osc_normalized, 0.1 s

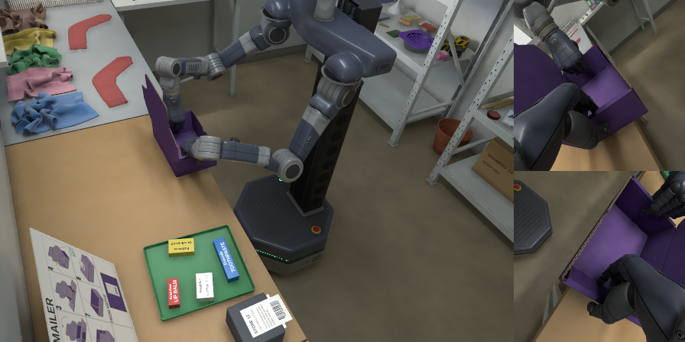R 515 -136 44, 3 -40 -92, 1 92 -40, 18, tips 15 23 125, 15 70 125, 7 44 74, -10 40 66, -22 39 59. L 517 89 50, 1 -14 -99, 0 99 -14, 0, tips 18 -36 123, 17 -54 122, 7 -46 61, -10 -43 56, -22 -42 51. Base. Camera 884 1058 1087, -38 -59 -72, -89 45 10

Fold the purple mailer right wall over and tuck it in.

[-0.002, -0.007, 0.014, 0.040, 0.003, 0.000, 1.00, 0.000, 0.000, 0.000, 0.000, 0.000, 0.000, 0.000, 0.000, 0.000, 0.000, 0.000, 0.000, 0.004, -0.001, -0.007, 0.000, 0.000, 0.000, 0.000, 0.000, 0.000, 1.00, 0.000, 0.000, 0.000, 0.000, 0.000, 0.000, 0.000, 0.000, 0.000, 0.000, 0.000, 0.000, 0.000, 0.000, 0.000, 0.000, 0.000, 0.000]
